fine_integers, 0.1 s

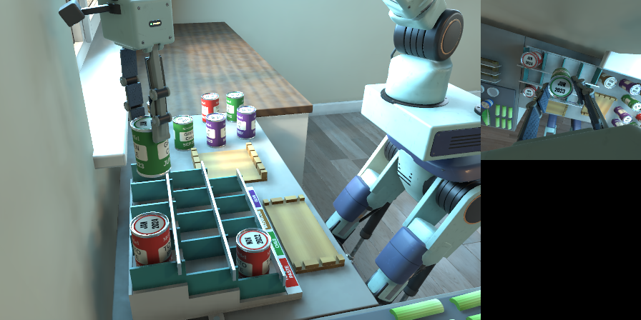R 640 195 1048, -1 0 -100, 51 -86 0, 53. Base. Camera 635 792 1299, -20 -85 -48, -97 23 0
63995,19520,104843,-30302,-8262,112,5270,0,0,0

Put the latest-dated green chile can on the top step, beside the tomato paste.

65121,22132,103143,-30263,-8110,47,3998,3,-16,0
